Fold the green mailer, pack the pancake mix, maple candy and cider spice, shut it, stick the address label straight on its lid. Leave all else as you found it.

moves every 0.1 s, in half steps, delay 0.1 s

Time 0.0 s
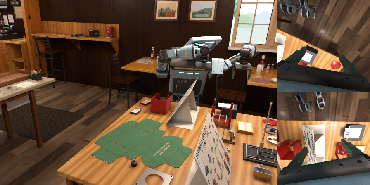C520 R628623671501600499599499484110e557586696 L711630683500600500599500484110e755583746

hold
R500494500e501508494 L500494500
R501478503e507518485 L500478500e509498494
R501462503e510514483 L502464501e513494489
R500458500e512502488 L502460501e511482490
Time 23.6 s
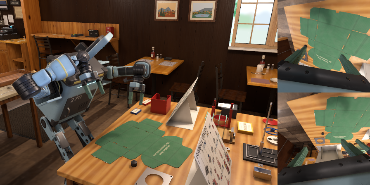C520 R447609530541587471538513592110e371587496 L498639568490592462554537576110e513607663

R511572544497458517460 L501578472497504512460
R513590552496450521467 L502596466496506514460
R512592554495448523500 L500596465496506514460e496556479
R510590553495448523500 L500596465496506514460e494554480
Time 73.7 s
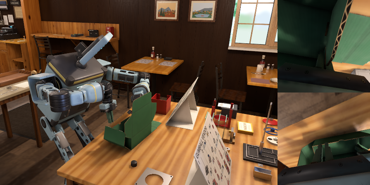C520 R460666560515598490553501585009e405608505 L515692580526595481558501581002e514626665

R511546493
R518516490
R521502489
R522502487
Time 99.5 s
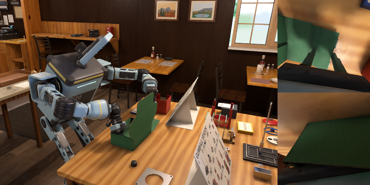C520 R483688534533586461546522586005e409619507 L523688612497600494547506588052e513625691

hold
hold
hold
L490490478e502490492
L485476470
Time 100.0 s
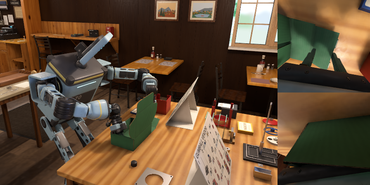C520 R483688534533586461546522586005e409619507 L523686612498600495547506588053e513624690

L481472462
L480478460496500502462
L483494462499500502500
L486512466502500501500
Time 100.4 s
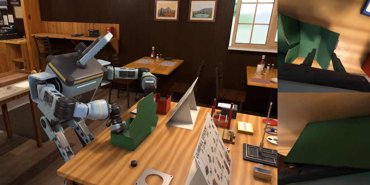C520 R482688534533586461546522586005e409619507 L520680606497600494547506588050e514621686

L492532479507500497500
L501542491510500495500
L504532498509500496500
hold
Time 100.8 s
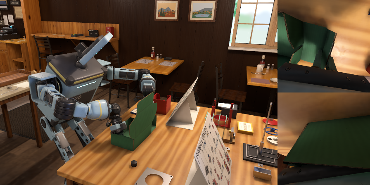C520 R482688534533586461546522586005e409619507 L518685603499600498547502588015e515623680

hold
L502502497500500500485
hold
hold
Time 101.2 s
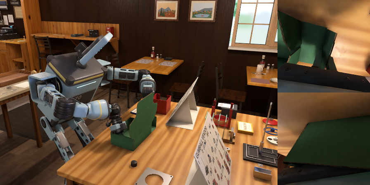C520 R482688534533586461546522586005e409619507 L518686603500600500547500588014e515623679

hold
L504500498
L501480494505500499500
L497458489508500498500
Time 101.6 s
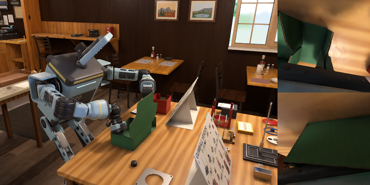C520 R482688534533586461546522586005e409619507 L518685602500600499548501588002e515623679

L493450481508500498500e502468471
L490452475508500498500e500466465
L486456468508500498500
L483462462507500497500
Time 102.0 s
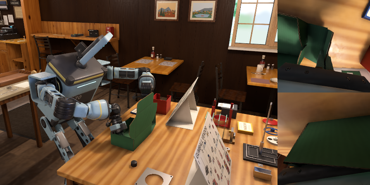C520 R482688534533586461546522586005e409619507 L516675599503600505548494588002e515617673

L479466457505500499500
L477472453505500499500
L475480449505500499500
L476486448505500499540
